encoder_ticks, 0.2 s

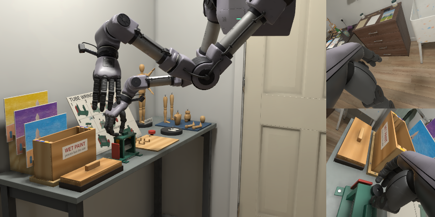R joints -3 24 89 42 -54 -33, 444 -383 129, -1 -2 -100, 90 43 -2, 28, tips 15 25 124, 22 69 126, 5 68 126, -11 40 66, -27 38 59. L joints 34 -12 91 131 108 -113, 597 197 373, 12 -2 -99, -13 -99 0, 96, tips 15 12 123, 26 -105 124, 5 -106 125, -16 -106 122, -40 -102 103. Torso joints 687. Base. Camera 760 1426 601, -28 -94 -20, -96 28 0
2014,2322,3060,2526,1435,1678,28,15,25,124,22,69,126,5,68,126,-11,40,66,-27,38,59,2434,1916,3079,3534,3276,765,96,15,12,123,26,-105,124,5,-106,125,-16,-106,122,-40,-102,103,687,0,0,2048

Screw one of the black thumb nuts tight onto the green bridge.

2118,2360,2940,2743,1256,1276,29,15,25,124,22,69,125,5,68,126,-11,40,66,-27,38,59,2434,1917,3079,3534,3276,765,96,15,12,123,26,-105,124,5,-106,125,-16,-106,122,-40,-102,103,687,0,0,2048
